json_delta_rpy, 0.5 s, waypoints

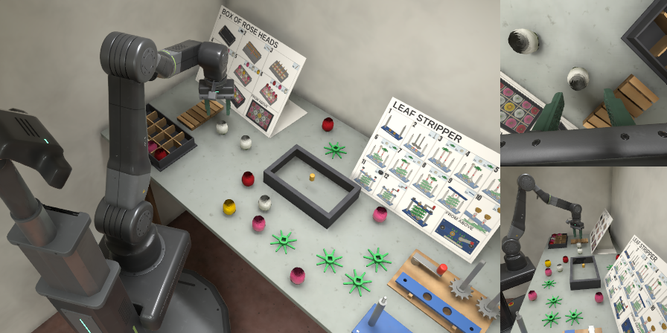R 547 -115 98, 1 1 -100, -26 97 0, 54. Base. Camera -513 -497 1151, 62 16 -77, 25 -97 0

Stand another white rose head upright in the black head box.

{"arm": {"position": {"x": 1.9, "y": -10.5, "z": -11.0}, "rotation": {"roll": -0.6, "pitch": 0.6, "yaw": 0.0}}}
